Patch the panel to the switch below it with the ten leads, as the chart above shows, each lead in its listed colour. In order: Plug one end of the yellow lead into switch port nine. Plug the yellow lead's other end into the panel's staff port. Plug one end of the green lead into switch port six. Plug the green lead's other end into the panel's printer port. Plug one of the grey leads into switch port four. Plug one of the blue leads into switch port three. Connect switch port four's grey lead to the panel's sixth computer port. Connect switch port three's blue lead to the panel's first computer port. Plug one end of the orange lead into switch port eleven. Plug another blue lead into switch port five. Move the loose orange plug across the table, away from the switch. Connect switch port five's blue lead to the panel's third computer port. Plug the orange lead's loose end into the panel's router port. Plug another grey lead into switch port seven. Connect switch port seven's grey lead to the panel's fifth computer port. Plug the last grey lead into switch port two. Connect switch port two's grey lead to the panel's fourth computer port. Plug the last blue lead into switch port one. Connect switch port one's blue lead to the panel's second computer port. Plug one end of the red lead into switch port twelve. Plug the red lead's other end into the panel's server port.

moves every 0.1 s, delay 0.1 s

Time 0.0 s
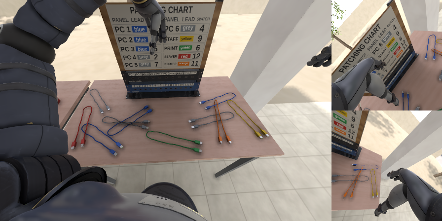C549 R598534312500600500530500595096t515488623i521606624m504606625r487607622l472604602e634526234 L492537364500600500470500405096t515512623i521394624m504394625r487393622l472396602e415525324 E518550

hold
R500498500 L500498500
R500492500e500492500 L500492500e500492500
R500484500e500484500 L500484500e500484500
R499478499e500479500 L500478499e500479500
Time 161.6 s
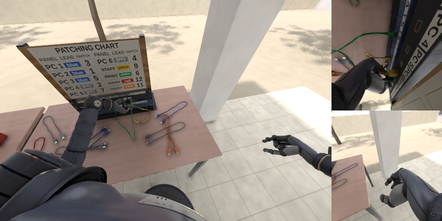C549 R611615301442577528543500590016t515525624i515569626m506543574r490540566l478539560e608610195 L441623377556510582493402516003t514466624i516441626m506456565r490458559l478459553e406619267 E518550

L504502492509501502500t501505501i499495500r500500502
L504502490511501503500t500502500m500500502r500500502l500500502
L504502491510501504500m499500502r500500502
L503500494505501508500t500499500i500501500r500500502
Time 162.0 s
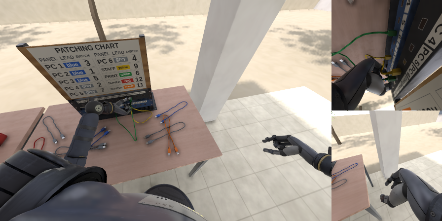C549 R611615301442577528543500590016t515525624i515569626m506543574r490540566l478539560e608610195 L443623375557502582496400505011t515471624i515435625m507456570r490459563l478461557e408621261 E518550

L502499498499500513500m500500502l501500501
L500498500496500516500m500500502r500501501e498497513
L500498501496500517500m500500502r500501501e506501515
L501497501496500516500m500500502e510504516
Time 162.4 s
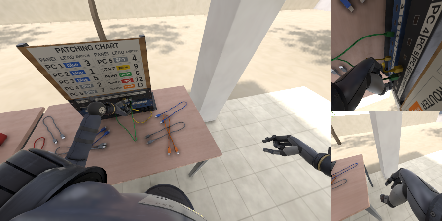C549 R611615301442577528543500590016t515525624i515569626m506543574r490540566l478539560e608610195 L443623373557511582514401504009t515470624i515436625m506457572r490459565l479461559e408621261 E518550

L501498500496500516500e512504516
L501498500496500516500e512504516
L501498500496500516500e513503517
L501498500496500516500e514502517
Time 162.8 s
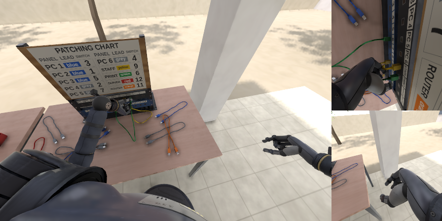C549 R611615301442577528543500590016t515525624i515569626m506543574r490540566l478539560e607610195 L443623373552529580538408509009t515470624i515436625m506457574r490460566l479461559e412622268 E518550

L501497501497499515500i500501500e513502516
L501497501498499510500
Li500502500
Li500503500
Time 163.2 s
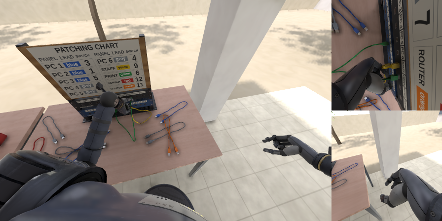C549 R611615301442577528543500590016t515525624i515569626m506543574r490540566l478539560e608610195 L444623373544543579555418514010t515470624i515435626m506457574r490460566l479461559e417623274 E518550

hold
hold
Li501504499
hold
Lt500496500
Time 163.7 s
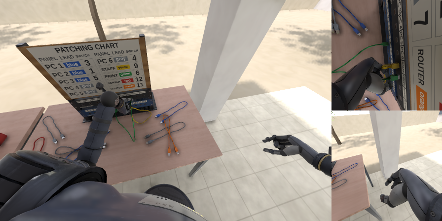C549 R611615301442577528543500590016t515525624i515569626m506543574r490540566l478539560e608610195 L444623373544543579555418514009t515470624i515436625m506457574r490460566l479461559e417623274 E518550

L499500499t500495500i500501500
Li500499500
L499500500t500495500
Lt501494498i501507498
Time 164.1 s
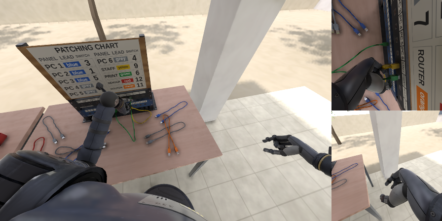C549 R611615301442577528543500590016t515525624i515569626m506543574r490540566l478539560e608610195 L443623373544543579555418514006t515467625i515435625m506457574r490460566l479461559e417623274 E518550

Lt501493498i501509498m500500498r500500498l500500499
Lm500500497l500500498
Li501505499m500500497r500500497
L499499501t501495498i501505499m500500497l500499498
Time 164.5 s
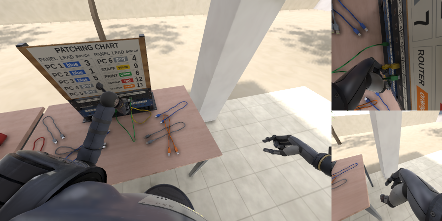C549 R611615301442577528543500590016t515525624i515569626m506543574r490540566l478539560e608610195 L443623373544543579555418514000t514462623i516441624m507456572r490460564l479461558e417623274 E518550

L499498503t502495498i501506499r500499498l500499498
L499498506t502494498i501507498m500500498r500499498
L499497510t502493498i501508498m500500498l500500498
L498496514t503492498i502509497r500500498
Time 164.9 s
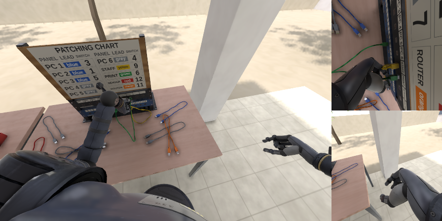C549 R611615301442577528543500590016t515525624i515569626m506543574r490540566l478539560e608610195 L443623374544543579555418514000t513460622i516441624m507456569r490459561l478460556e417623275 E518550

L498496517t504492497i502511496m500500498
L498497518t504491497i502513496
L498497517t505491497i503515495m500500498r500499499l500499499
hold
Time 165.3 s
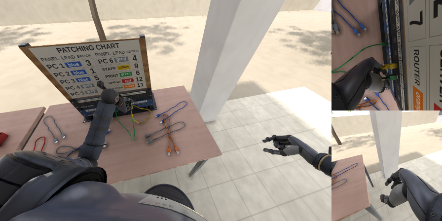C549 R611615302442576528543500590016t515525624i515569626m506543574r490540566l478539560e607610197 L443622377544544578555418516000t512457621i515439624m507456567r490459560l478460554e417622279 E518550

Lt505490496i503517494r500499498
Lt505489496i503518494m500499499l501500499
Lt505488495i503519493
L498498515m500499499l500500499
L499498510t505494498i503514496m500500501r500501501l500500501
L501498504t504506501i501504499m500500502r499500503l501501504
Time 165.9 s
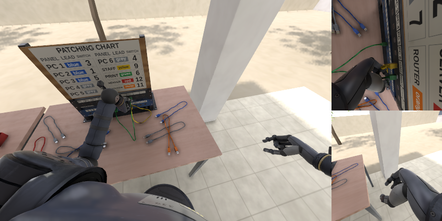C549 R611615302442576528543500590016t515525624i515569626m506543574r490540566l478539560e607610197 L443622376544545578555418516000t512457621i515439624m507455565r490458558l479459553e417622279 E518550

L501498503t503513503i500497501m499501507r500501504l500501503
Lt502514503i499496501m499501504l501502504
Lt503514503i500495501m500500503r500500502
Li500499500m500500502r500500502l501501503
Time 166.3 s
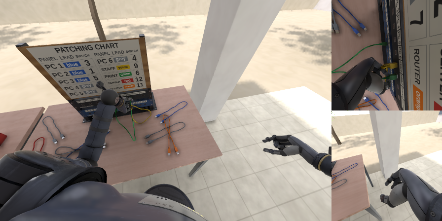C549 R611615301442577528543500590016t515525624i515569626m506543574r490540566l478539560e608610195 L443622375543543579555418515006t514467623i515435625m506456571r490459562l479460556e418622276 E518550

Lt500501500r500500502l500500502
L501499501i500502500m500500502r500500502
L500501498m500500502r500500502
L500503496i501504500
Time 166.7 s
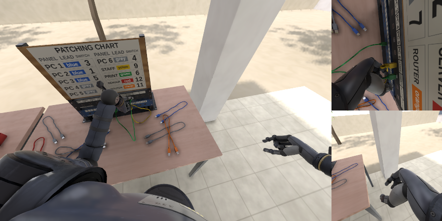C549 R611615301442577528543500590016t515525624i515569626m506543574r490540566l478539560e608610195 L444622375543543579555418514014t515472624i515432626m506456572r490459564l479461559e418622277 E518550

L500502497r500501501
L500501498i501504500
L500500499
hold
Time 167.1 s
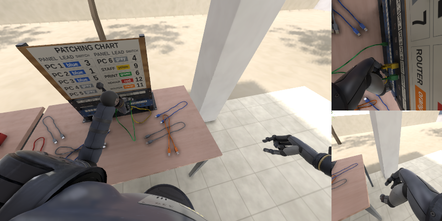C549 R611615301442577528543500590016t515525624i515569626m506543574r490540566l478539560e608610195 L443623374544543579555418514011t515472624i515435626m506456574r490460566l479461559e418623275 E518550

Lt500496500i500507499
L499500500i500507500
L498500500t500496500
Lt500496500i500500499
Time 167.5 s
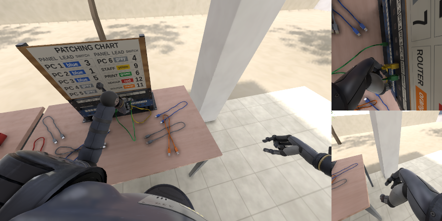C549 R611615301442577528543500590016t515525624i515569626m506543574r490540566l478539560e608610195 L443623374544543579555418514006t515469624i515439626m506456574r490460566l479461559e418623274 E518550

Lt500499500i501504499
Lt501493498i502510497m500500499r500500499l500500499
Lm500500498r500500498l500499498
Lm500500497r500500497
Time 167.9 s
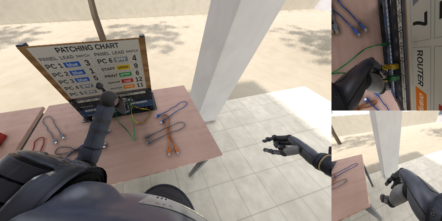C549 R611615301442577528543500590016t515525624i515569626m506543574r490540566l478539560e608610195 L443623374544543579555418514002t515466624i516443625m506456574r490460565l479461559e417623274 E518550

L500499501t501495499i501507498m500500497l500499498
L500498504t501495499i501508498m500500497r500499498
L499497506t501494498i501509497r500499498l500500498
L499496510t502492497i502511496m500500498
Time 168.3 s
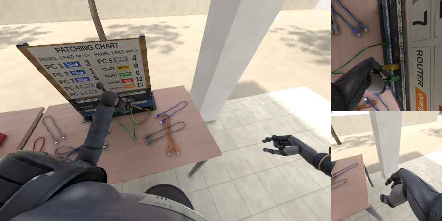C549 R611615301442577528543500590016t515525624i515569626m506543574r490540566l478539560e608610195 L443623374544543579555418514000t514463623i516444625m506456570r490459562l478460557e418623275 E518550

L499496514t503491497i502513495m500500498r500500498l501500498
L499496516t503491497i502514495
L499496515t503490497i502515495m500500498
L498495515t504489496i503516494r499499499l500499499
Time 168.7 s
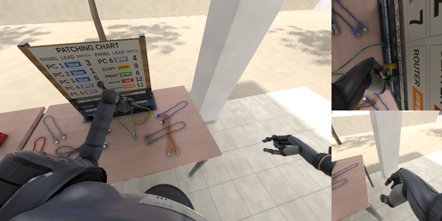C549 R611615302442576528543500590016t515525624i515569626m506543574r490540566l478539560e607610196 L443622377544544578555418515000t513462622i516444625m507456568r490459560l479460555e418622278 E518550

hold
Lt504488496i504519493m500500499r500499498l500499499
Lt504487496i504520492m500500498l500500499
L498497513t504487495
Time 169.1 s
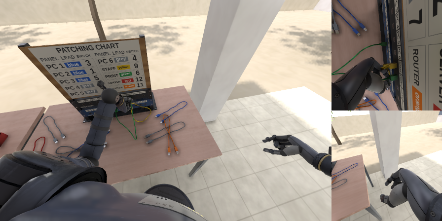C549 R611615302442576528543500590016t515525624i515569626m506543574r490540566l478539560e607610196 L443622377544545578555418516000t514461622i518442626m507456567r490458559l478459554e418622279 E518550

L497498506t502494498i498516494m500500501r500500501l501501501
L495496497t502507501i492502497m500500506r500501505l501501504
L494494493t502516502i492490499m500501508r500501504l500501503e492498493
R499499499 L493492490501502501500t503516502i498485500m500500507
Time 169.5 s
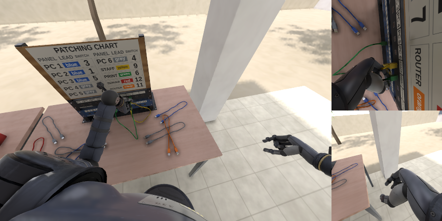C549 R611615301442577528543500590016t515525624i515569626m506543574r490540566l478539560e608610194 L443623374543543579555418515000t513463623i518444625m507456569r490459561l479460556e419623275 E518550

L492488485500505503500t502513502i497486501m500500502r500500502l500500502
L490485480499508505500t500505500i497491500m500500501
R500500500 L488486478499511507500t500501500r500500502
L487488478499514509500t500498500r500500502l500500502
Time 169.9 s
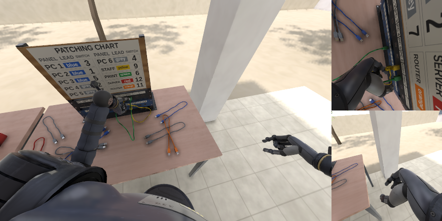C549 R611615301442577528543500590016t515525624i515569626m506543574r490540566l478539560e607610195 L439618368548545575560421510021t515477624i514427625m507456574r490459564l479460558e413622272 E518550

L485492478500516510500i500501500
L484497478500517510500t500499500i500503500r500501501e472486477
L484502479501516510500i501504500e474487472
L483505480502516510500i501504500
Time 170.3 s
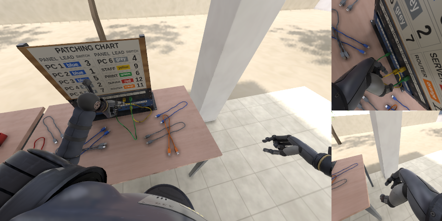C549 R611615301442577528543500590016t515525624i515569626m506543574r490540566l478539560e608610195 L434616358557553563572431494019t515476624i514427625m507457574r490460566l478461560e402617265 E518550

L483507481502516509500
L483509481503516509500
L483510481504516509500
L483511481504516509500
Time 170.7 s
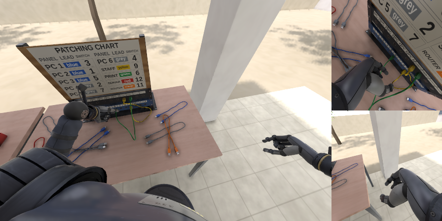C549 R611615301442577528543500590016t515525624i515569626m506543574r490540566l478539560e608610195 L426619349563560550577442473018t515476624i515430625m507457574r490460566l478461560e395612250 E518550

L483511482504516509500
L483511482505516508500
L483511482506516508500
L483512482506516508500
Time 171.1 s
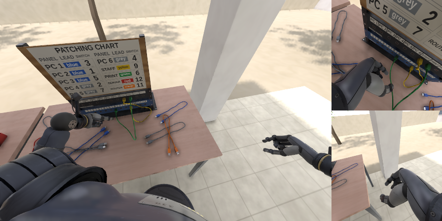C549 R611615301442577528543500590016t515525624i515569626m506543574r490540566l478539560e608610195 L419624340566565539574454451018t515476624i515430625m507457574r490460566l478461560e393607235 E518550

L483512481506516507500
L484512481507516507500e499482470
L484513482508516507500
L483513482508516506500e505491477
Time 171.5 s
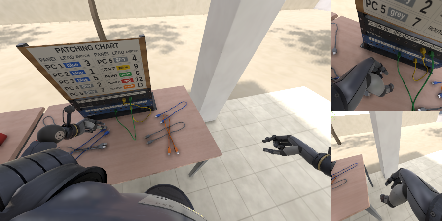C549 R611615301442577528543500590016t515525624i515569626m506543574r490540566l478539560e608610195 L412630332566569529564468430018t515476624i515430625m507457574r490460566l478461560e392600221 E518550

L483512482508516505500e511499481
L484513482508516505500e515505485
L485514482509516505500e517509489
L485515482509516504500e513508492
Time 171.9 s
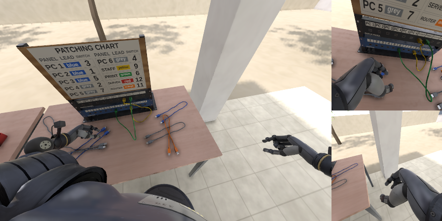C549 R611615301442577528543500590016t515525624i515569626m506543574r490540566l478539560e608610195 L405636323567571522547482413018t515476624i515430625m507457574r490460566l478461560e396599213 E518550

L486516482509516504500
L486517482509516503500
L488522482507513502500
L491525484505509502500
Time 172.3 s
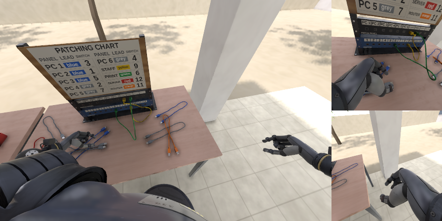C549 R611615301442577528543500590016t515525624i515569626m506543574r490540566l478539560e608610195 L399643315568572516526496404018t515476624i515430625m507457574r490460566l478461560e401601211 E518550

L497524489
L501519494
L502510498
L501503500500500500500
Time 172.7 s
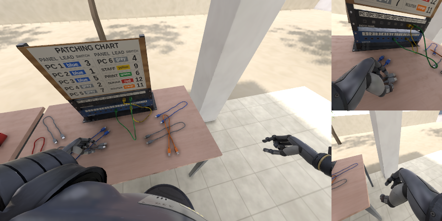C549 R611615301442577528543500590016t515525624i515569626m506543574r490540566l478539560e608610195 L398652311568572514521500402018t515476624i515430625m507457574r490460566l478461560e404605211 E518550

hold
hold
L517505502500501500500
L532511503500502500500
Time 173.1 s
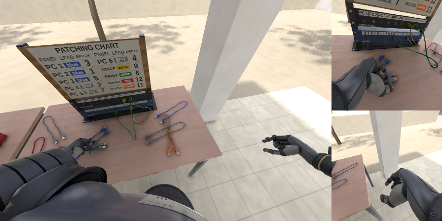C549 R611615301442577528543500590016t515525624i515569626m506543574r490540566l478539560e608610195 L399652311568572514521500402018t515476624i515430625m507457574r490460566l478461560e405605211 E518550

L525513503
L509512501
L501511500
L498510500
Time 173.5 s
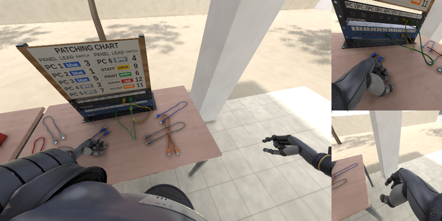C549 R611615301442577528543500590016t515525624i515569626m506543574r490540566l478539560e607610195 L407658312568572513519500402017t515476624i516431625m507457574r490460566l478461560e408608211 E518550

L498507500
Li498497501
Li498496501
Li497495501
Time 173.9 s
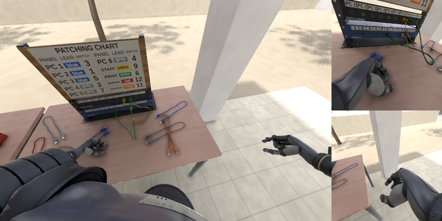C549 R611615301442576528543500590016t515525624i515569626m506543574r490540566l478539560e607610195 L407659313568572514519501402016t515476624i517434625m507457574r490460566l478461560e409609212 E518550

Li497494501
L497504501i496493501
L497503503i496493501
L496503507i496492501
L496503511499500500500
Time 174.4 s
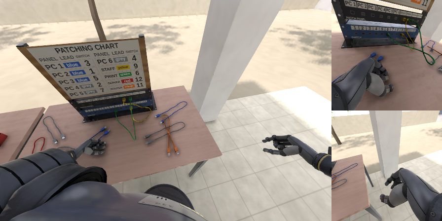C549 R611615301442576528543500590016t515525624i515569626m506543574r490540566l478539560e607610195 L407659313568572514519501402017t515476624i514431625m507457574r490460566l478461560e409609212 E518550

L496502513
L497500513i498495501l501501500
L498491508
L500482501i499498500
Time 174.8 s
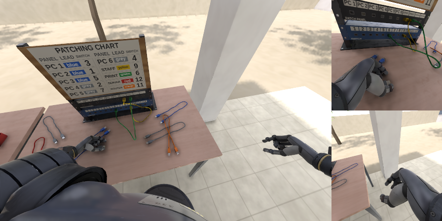C549 R611615301442577528543500590016t515525624i515569626m506543574r490540566l478539560e607610195 L406658318568572513519500402019t515476624i514427626m507457574r490460566l479461560e406610216 E518550

L500485498i501503499
Li501505499
L500499500
hold
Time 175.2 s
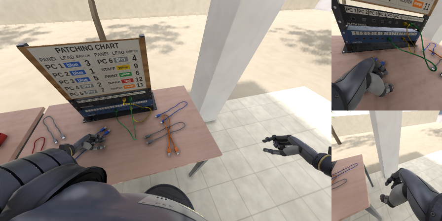C549 R611615301442577528543500590016t515525624i515569626m506543574r490540566l478539560e607610195 L406654318568572513519500402018t515476624i515429626m507457574r490460566l479461560e405608215 E518550

hold
hold
hold
L499500500
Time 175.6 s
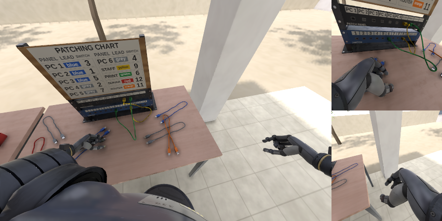C549 R611615301442577528543500590016t515525624i515569626m506543574r490540566l478539560e608610195 L406654318568572513519500402018t515476624i515430626m507457574r490460566l479461560e405608215 E518550

hold
hold
hold
L484496488
L471493478
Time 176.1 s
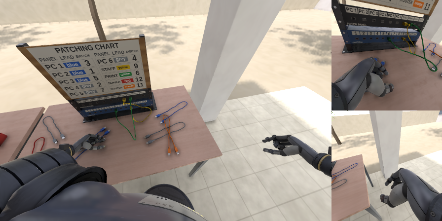C549 R611615301442577528543500590016t515525624i515569626m506543574r490540566l478539560e608610195 L406654318568572513519500402018t515476624i515430626m507457574r490460566l479461560e405608215 E518550

L479494482
L493498494
hold
hold
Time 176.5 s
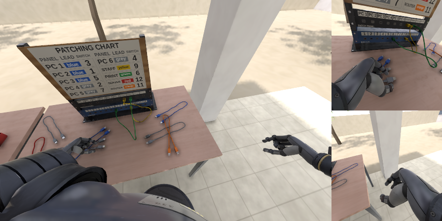C549 R611615301442577528543500590016t515525624i515569626m506543574r490540566l478539560e608610195 L398652311568572513519500402018t515476624i515430626m507457574r490460566l479461560e404606212 E518550

L500500500
hold
L501504503
L505513510500501500500
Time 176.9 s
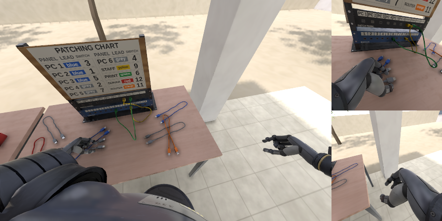C549 R611615301442577528543500590016t515525624i515569626m506543574r490540566l478539560e608610195 L398652311568572513519500402018t515476624i515430626m507457574r490460566l479461560e404606212 E518550

L507518512
L505518506
L502513501
L501506499
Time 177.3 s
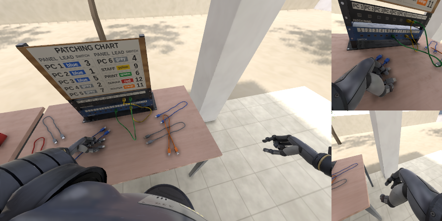C549 R611615301442577528543500590016t515525624i515569626m506543574r490540566l478539560e608610195 L400658315568572512518500402018t515476624i515430626m507457574r490460566l479461560e405609216 E518550

L500502499
Ll500499500
Lr499500501
hold
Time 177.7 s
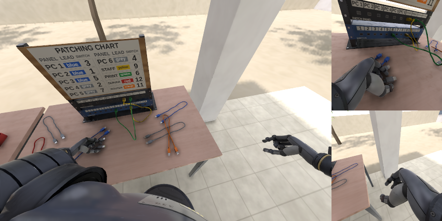C549 R611615301442577528543500590016t515525624i515569626m506543574r490540566l478539560e607610195 L400659315568572513518501402017t515476624i515431625m507457574r490460566l479461560e405609217 E518550

hold
Lr500499500
hold
Lt500495500i500505500
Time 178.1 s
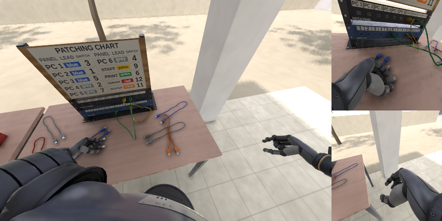C549 R611615301442577528543500590016t515525624i515569626m506543574r490540566l478539560e607610195 L400659315568572513518501402017t515476624i515431625m507457574r490460566l479461560e405609217 E518550

L500500499
Li500506500
Lt500496500i501506500
Lt500496500i501506500
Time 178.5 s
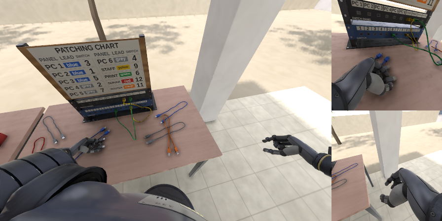C549 R611615301442577528543500590016t515525624i515569626m506543574r490540566l478539560e608610195 L400659315568572513518500402010t515471624i515436626m507457574r490459566l479460560e405609216 E518550

Lt500496500i501506500
Lt500496500i500504500
Lt500492498i501509497r500500499
Lt501483495i503518494m500500497r500500497l500500497
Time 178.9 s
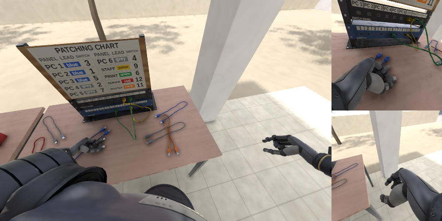C549 R611615301442577528543500590016t515525624i515569626m506543574r490540566l478539560e608610195 L400659315568572512518500402006t515469625i516441626m507457574r490459566l479460560e405609216 E518550

L500496500500498500500t502476492i504524490
L500488500500495500500m500500497r500500497
L500482501500490500500m500500497r500500497l501499498
L501481503500485501500m500500497l501499498
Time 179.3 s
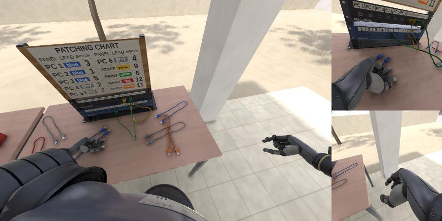C549 R611615301442577528543500590016t515525624i515569626m506543574r490540566l478539560e608610195 L400657315568572515521500402003t514467625i518442626m507457571r490460563l479460557e406608214 E518550

L501482505500482501500t504478492m500500497r500500497l501499498
L501483507500481500500m500500497r500500497l500500498
L501485509500482500500
L502487511500482501500m500500497r500499497l500500498
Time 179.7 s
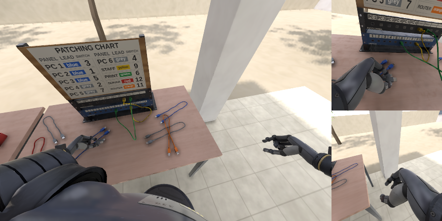C549 R611615301442577528543500590016t515525624i515569626m506543574r490540566l478539560e608610195 L400649318561573531545500411003t513467624i519442626m507456567r490460560l479459554e410607208 E518550

L502489513500482501500
L502490515500482500500
L502492516499481500500m500499498r500499499l500499498e528523513
L502493516499481501500e527522516
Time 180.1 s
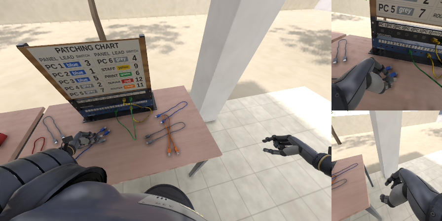C549 R611615301442577528543500590016t515525624i515569626m506543574r490540566l478539560e608610195 L400644324550573546567500426002t513467624i519442626m507456564r490459557l479459552e419612208 E518550

L502494516499481501500e525520518
L501494517499481500500r499499499e522518520
L502495517499482500500e521517523
L502496517499482501500e522518526
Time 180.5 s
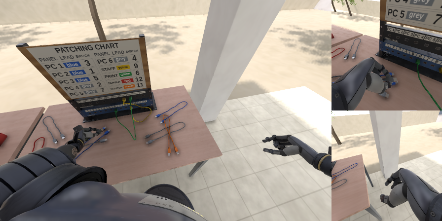C549 R611615301442577528543500590016t515525624i515569626m506543574r490540566l478539560e608610195 L400641331535574557586500448003t513467624i519442626m507455563r490458556l478458551e430621216 E518550

L502497518499482501500e523517529
L502497519499482501500e522515532
L502498518499481501500e518512532
L501498518499481500500e510510531
